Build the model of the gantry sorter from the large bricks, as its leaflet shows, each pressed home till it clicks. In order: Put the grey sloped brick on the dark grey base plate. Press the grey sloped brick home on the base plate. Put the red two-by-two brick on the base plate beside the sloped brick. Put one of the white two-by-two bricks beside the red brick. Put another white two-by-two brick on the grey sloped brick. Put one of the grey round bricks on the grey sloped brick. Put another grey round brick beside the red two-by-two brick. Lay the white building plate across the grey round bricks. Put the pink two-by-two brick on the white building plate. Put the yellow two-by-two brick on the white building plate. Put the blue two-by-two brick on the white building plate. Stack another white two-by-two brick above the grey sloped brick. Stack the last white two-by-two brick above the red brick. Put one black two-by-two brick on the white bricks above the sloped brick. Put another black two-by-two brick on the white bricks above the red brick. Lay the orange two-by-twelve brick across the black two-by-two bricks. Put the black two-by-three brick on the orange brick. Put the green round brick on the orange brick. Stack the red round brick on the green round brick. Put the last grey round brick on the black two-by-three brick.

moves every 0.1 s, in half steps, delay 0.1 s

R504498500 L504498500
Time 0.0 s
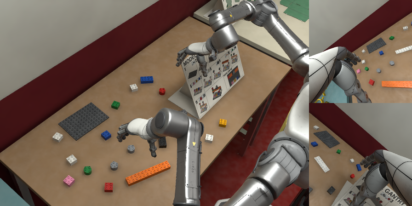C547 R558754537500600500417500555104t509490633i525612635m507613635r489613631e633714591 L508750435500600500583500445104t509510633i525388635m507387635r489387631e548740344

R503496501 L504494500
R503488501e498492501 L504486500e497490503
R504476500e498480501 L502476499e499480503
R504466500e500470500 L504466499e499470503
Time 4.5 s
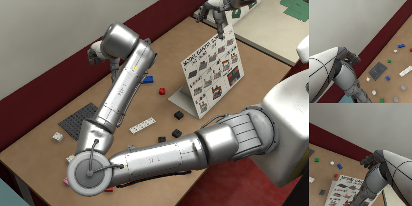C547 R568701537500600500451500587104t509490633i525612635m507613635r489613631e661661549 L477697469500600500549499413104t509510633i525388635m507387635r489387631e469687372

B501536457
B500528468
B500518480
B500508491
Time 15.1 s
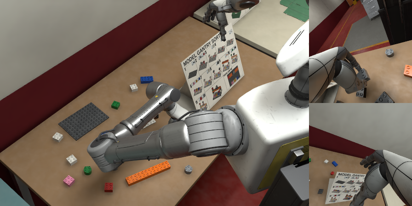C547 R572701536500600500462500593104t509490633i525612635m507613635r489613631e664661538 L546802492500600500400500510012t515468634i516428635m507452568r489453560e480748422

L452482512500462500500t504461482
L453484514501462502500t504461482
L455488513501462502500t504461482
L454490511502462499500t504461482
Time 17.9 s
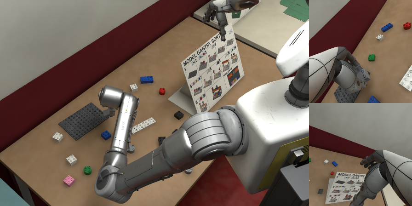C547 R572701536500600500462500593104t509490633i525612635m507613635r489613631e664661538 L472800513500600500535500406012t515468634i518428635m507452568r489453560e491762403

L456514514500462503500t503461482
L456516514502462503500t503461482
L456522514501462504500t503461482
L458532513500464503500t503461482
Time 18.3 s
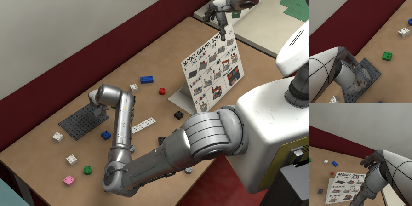C547 R572701536500600500462500593104t509490633i525612635m507613635r489613631e664661538 L461804516499600500561500420012t515468634i518428635m507452568r489453560e496765410

L465542513500470503500t503461482
L474548509500478503500t503461482
L489540505501486502500t503461482
L498526501t503461482
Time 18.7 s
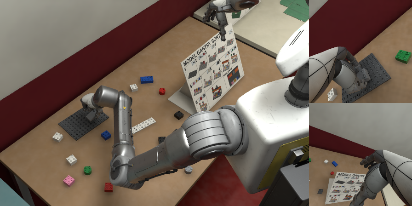C547 R572701536500600500462500593104t509490633i525612635m507613635r489613631e664661538 L455813518499600499573500432012t515468634i518428635m507452568r489453560e499766416

L503512498t503461482
Lt503461482
L503498500t503461482
Lt504461482i506540481
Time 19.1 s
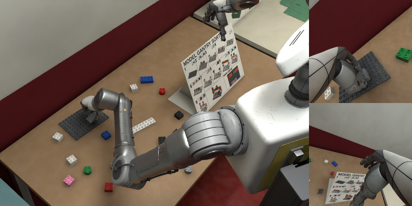C547 R572701536500600500462500593104t509490633i525612635m507613635r489613631e664661538 L455815518499600500574501433012t515468634i518428635m507452568r489453560e501767416

L503500500t504461482
L503508500498498501500t503461482
L504516499t503461482
L504514499499498498500t503461482
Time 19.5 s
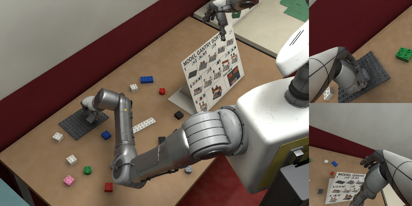C547 R572701536500600500462500593104t509490633i525612635m507613635r489613631e664661538 L455817519498600499574501433013t515468634i516428635m507452568r489453560e502767417

L502510499t503461482
L499504498t503461482
L497500500t503461482
L498500497t503461482
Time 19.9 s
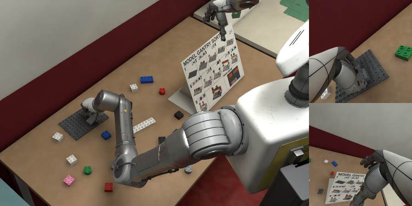C547 R572701536500600500462500593104t509490633i525612635m507613635r489613631e664661538 L455819519499600499575500434013t515469634i516428635m507452568r489453560e502767418

L503500493t503461482
L507500495t503461482
L509500499t503461482
L507500503t503461482
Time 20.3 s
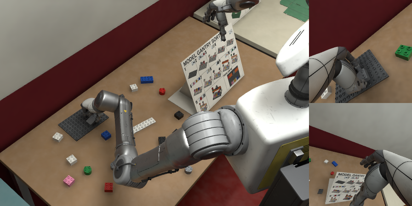C547 R572701536500600500462500593104t509490633i525612635m507613635r489613631e664661538 L455819518499600499575500434013t515468634i516428635m507452568r489453560e502767418

L502500503t503461482
L501502502t503461482
L499504498t502461482
L499508496t502461482
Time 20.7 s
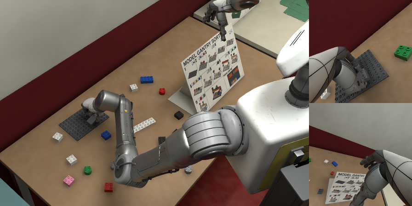C547 R572701536500600500462500593104t509490633i525612635m507613635r489613631e664661538 L456819519499600499575500434013t515469634i516428635m507452568r489453560e502767418

L499516496t502461482
L500522497t502461482
L499526496t502461482
L499526496t505460482
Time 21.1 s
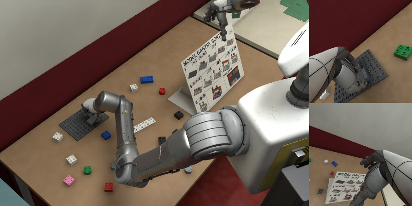C547 R572701536500600500462500593104t509490633i525612635m507613635r489613631e664661539 L456820519499600499575501434012t515469633i516428635m507452568r489453560e503767419

Lt505460482
Lt505461482
Lt505461482
Lt505460482
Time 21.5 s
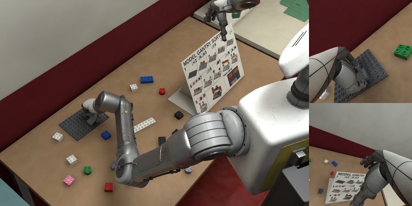C547 R572701536500600500462500593104t509490633i525612635m507613635r489613631e664661539 L455820519499600499575500433013t515469633i516428635m507452568r489453560e503767419

Lt505460482
L498524494t505460482
L499526496t505460482
L500528497t505460482
L500530497t505460482
Lt505460482
L499532496t505460482
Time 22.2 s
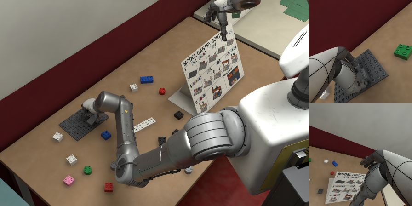C547 R573701536500600500462500593104t509490633i525612635m507613635r489613631e664661539 L455820519499600499575500433013t515469633i516428635m507452568r489453560e503767419

Lt505460482
Lt505460482
Lt505460482
Lt505460482
Lt505460482
L499528496t503469488i505531488
L499516496t501489497i502511497
L503502498t500501500i497500500
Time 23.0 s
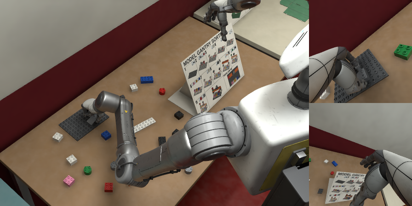C547 R572701536500600500462500593104t509490633i525612635m507613635r489613631e664662539 L455820519499600499575501434012t516468633i527429635m507452568r489453560e503767419

L503498493t500501500i490498500
L501498494i496499500
Lt500499500i498499500
L501494494t500501500i498497500
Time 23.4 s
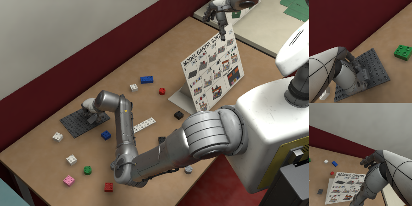C547 R572701537500600500462500593104t509490633i525612635m507613635r489613631e664661538 L455820519499600499575500434017t515472634i517426635m507452568r489453560e503768418

L502484496t499507500i499492500m500501504r500501503
L502472499t498510500i499490500m500501507r500503506
L502466499t499506500i500494500m500502508r500503507
L502468499i501500500m500500507r500502507
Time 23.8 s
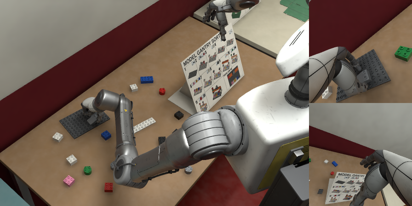C547 R572701536500600500462500593104t509490633i525612635m507613635r489613631e664661538 L455816518499600499575500434028t514479634i515417635m507453574r489456565e502767417

L502480499
Lm500499503r500500503
hold
hold
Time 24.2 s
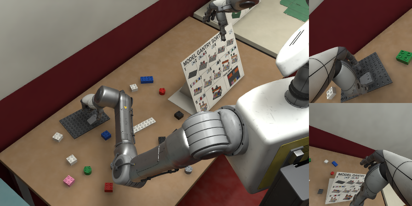C547 R572701536500600500462500593104t509490633i525612635m507613635r489613631e664661538 L455813519499600499575500434028t514480634i516418635m507453580r489457571e501767418

L500498497t501497500i500502500
L498498494t501494500i500506500
L497498492t502491500i500509500
L497498492t502490500i500510500
L498498494t501491500i500511500
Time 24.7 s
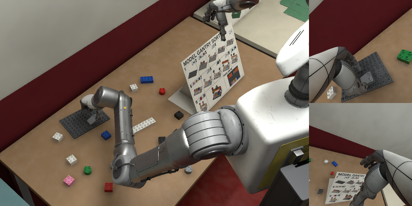C547 R572701536500600500462500593104t509490633i525612635m507613635r489613631e664661538 L455813518499600499575500434017t515473634i517426635m507453580r489457571e501767417

L498498494t501491500i500511500
L499502496t500499500i500503499
L500508497t501485495i503515494m500500498r500500498
L503512498t500500501i500502500m499500500r500500501
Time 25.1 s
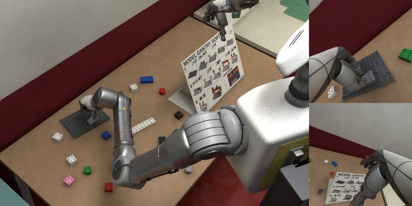C547 R572701536500600500462500593104t509490633i525612635m507613635r489613631e664661538 L454814517499600499575500434003t516464634i517437634m507453580r489457571e501767416

L503512498t500501501i500498502r500500501
L502512499t500502502i499495503m500500501
L503510500t501488496i502510496m500500499r500500499
L503510500t500500501i499500500m500500501r500500499
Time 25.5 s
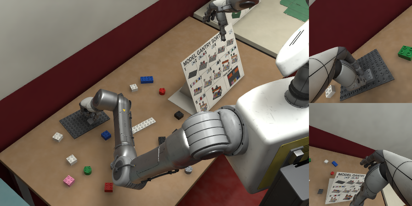C547 R572701536500600500462500593104t509490633i525612635m507613635r489613631e664661538 L454816517499600499575500434000t516462634i518438635m506453580r489457572e501767416

L502510499t500499500i499500500
L502510496t500496499i500502500m500500498r500500498
Lt501487495i501508497r500500497
L503510498t500502501i499494503m500500501r500500501
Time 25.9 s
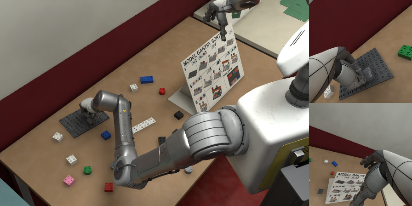C547 R572701536500600500462500593104t509490633i525612635m507613635r489613631e664661538 L454817517499600499575500434000t517458633i518444633m507453579r489457569e502767417

Li498492503m500500502
L503498498i498490503
L503488498i498489503
L502480499i499491502
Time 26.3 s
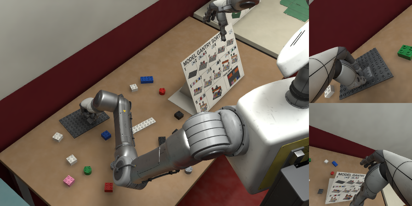C547 R572701536500600500462500593104t509490633i525612635m507613635r489613631e664661538 L454817517499600499575500434000t517460634i517436636m507453580r489457571e502767417

L502474499i500500499
Li500503499
L502492496
Li500502500
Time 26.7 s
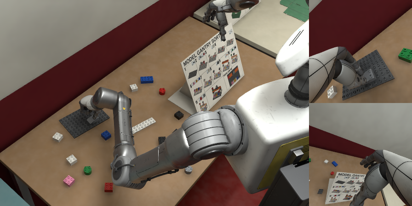C547 R572701536500600500462500593104t509490633i525612635m507613635r489613631e664661538 L454814517499600499575500434000t517460635i517437636m507453580r489457571e501767416

hold
L503496500
L503490500
L502480499
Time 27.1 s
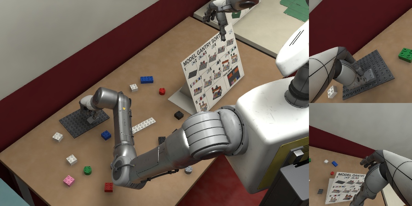C547 R572701536500600500462500593104t509490633i525612635m507613635r489613631e664661538 L454813517499600499575500434000t517460635i517438636m507453580r489457571e501767416

L502466496e487490502
L503454498
L502446499
L502444499
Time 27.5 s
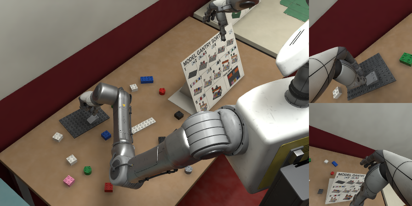C547 R572701536500600500462500593104t509490633i525612635m507613635r489613631e664661538 L454804517499600499575500434000t517460635i517438636m507453580r489457571e498765416

L502456499
L502472499
L502486499
hold
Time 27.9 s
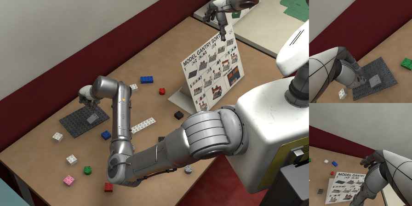C547 R572701536500600500462500593104t509490633i525612635m507613635r489613631e664661538 L454798517499600499575500434000t517460635i517438636m507453580r489457571e497764417

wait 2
Lt499505501i500492502m500500504
Lt496520503i501476504m499496523
Lt494537501i504463501m498472545
Lt494541497i504464497m500447546
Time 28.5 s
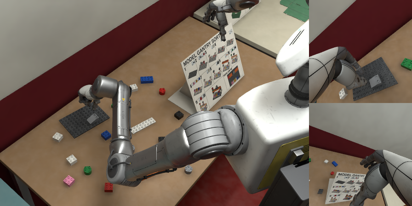C547 R572701536500600500462500593104t509490633i525612635m507613635r489613631e664661538 L454798517499600499575500434022t514474637i517420639m506451597r489457571e497764417

Lt496529495i507474495m501444527
Lt498515497i505487497m502466507
Lm501484500
hold
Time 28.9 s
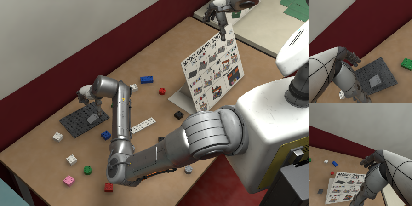C547 R572701536500600500462500593104t509490633i525612635m507613635r489613631e664661538 L454798517499600499575500434104t509510633i525388635m507392635r489457571e497764417

hold
L507478485500504500500t501496501i500504501m500503500
L513458466500508500500t501493501i500508501m500507500
L521458433500518500500t502490500i500510500m500510500
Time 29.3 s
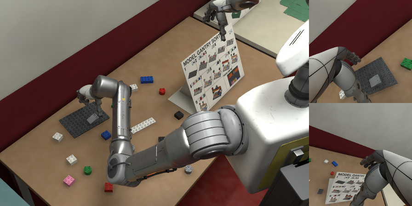C547 R572701536500600500462500593104t509490633i525612635m507613635r489613631e664661539 L455795515499600499574500432101t509508634i525391635m507390635r489457571e496764413

L530468405500526500500t502490500i501510500m500510500
L532478391500530500500t502490500i501509500m500510500e483496384
L534488390499530498500t502490500i500510500m500510500e487488382
L535494391499530498500t502490500i500510500m500511500e493482380
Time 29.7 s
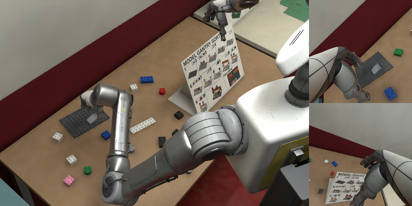C547 R572701536500600500462500593104t509490633i525612635m507613635r489613631e664661538 L460789498498600500562501421078t511496634i526403636m507401635r489457571e494764396

L535498391499530498500t502490500i500511500m500511500e499476378
L535500391500530497500t502490500i500505500m500510500
L535504391499530496500t500497500i500505500m500505500
L536508388498532497500t500498500i500504500m500503500
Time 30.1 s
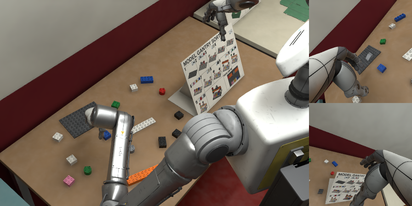C547 R571701536500600500462500593104t509490633i525612635m507613635r489613631e664661539 L468789472498600500540501409050t513482634i526415636m507417635r489457571e495757361

L536512388499532498500t500498500i500502500
L535520391499530498500t501485498i499507499m500507499r500500498
L533530395499528498500t500499500i500501500m500501500r500500501
L531548406499526498500t500502500r500500501
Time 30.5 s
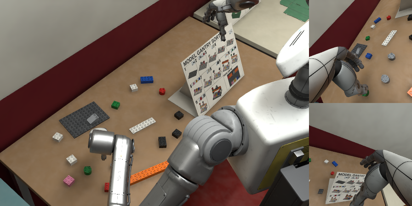C547 R571701536500600500462500593104t509490633i525612635m507613635r489613631e664661539 L475792449499600500519500402036t515474633i525421635m507422635r489457570e499744336

L528564419499522498500t499506501
L519570444499514498500e526486467
L511566470500508500500e520508490
L505550487500504500500e511514502
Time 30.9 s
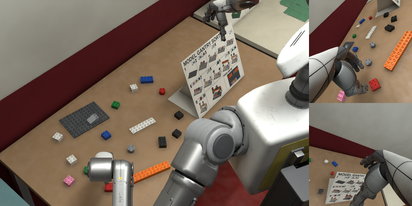C547 R572701536500600500462500593104t509490633i525612635m507613635r489613631e664661539 L479806434500600500505500400044t514480634i526419636m507419635r489457571e505739328

L504530495e506510505
L503512498e503506505
L503502498e500504503
Le498502501
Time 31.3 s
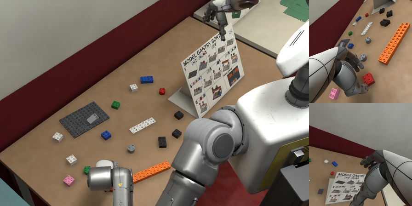C547 R571701536500600500462500593104t509490633i525612635m507613635r489613631e664661539 L479812433500600500503500400044t514480634i526419636m507419635r489457571e506741328

hold
L502500499t500497500i500502500m500501500
L503520500t501494500i500506500m500504500
L503538500m500504500
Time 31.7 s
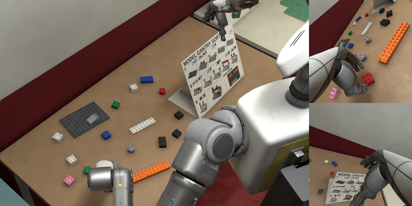C547 R571701536500600500462500593104t509490633i525612635m507613635r489613631e664661539 L479813433500600500503500400042t514478634i526421636m507420635r489457571e506741329

L501538502t501495500i500506500m500504500
L502530499500502500500t501496500i500506500m500504500
L502514499t501496500i500506500m500504500
Lt500501500i500501500m500504500
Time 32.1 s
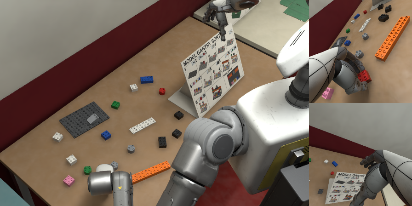C547 R571701536500600500462500593104t509490633i525612635m507613635r489613631e664661539 L479820434500600500503500400031t515473634i526427636m507425635r489457571e507744330

L503500498m500504500
Lt501492498i499506498m500502499
Lt503474493i498514496m500509497r500500497
Lt505460485i497520493m499516493
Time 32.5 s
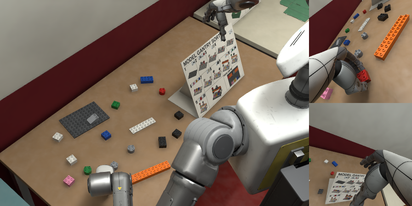C547 R572701536500600500462500593104t509490633i525612635m507613635r489613631e664661539 L479821434500600500503500400028t515473634i526430635m507428635r489457571e507744331

Lt505457482i497523492m499518492r500500497
Lt505458481m499519491r500500497
Lt505459481i496524491r500500497
Lt505459481i496524491r500500497
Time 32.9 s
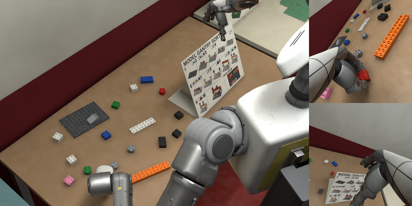C547 R571701536500600500462500593104t509490633i525612635m507613635r489613631e664661539 L479821433500600500503500400025t515470634i526430636m507428635r489456567e507744330

L503494500t505459482r500499497
L501476504500498500500t505459482r500499497
L495456513500494500500t505459481r500499497
L484444536500486500500t505459481
